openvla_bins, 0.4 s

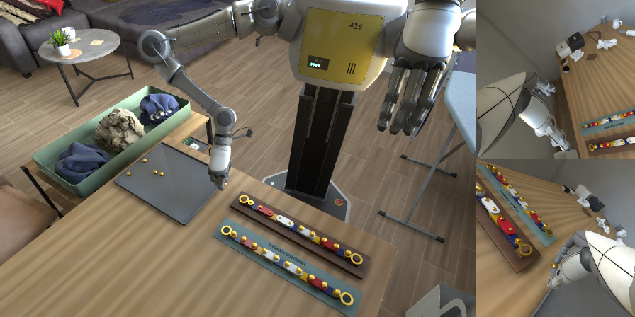R -50 90 1032, 1 71 71, -23 69 -69, 2, tips 18 39 122, 18 66 124, 7 49 67, -11 46 60. L 254 -93 488, 1 71 71, 37 -66 65, 104, tips 9 10 133, 25 -112 135, 6 -113 135, -11 -113 131. Base. Camera 863, -1 -71 -71

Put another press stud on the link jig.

191 155 99 128 128 128 0 128 128 128 128 128 128 128 128 128 128 128 128 129 128 128 128 128 128 255 128 128 128 128 128 128 128 128 128 128 128 128 128 128 128
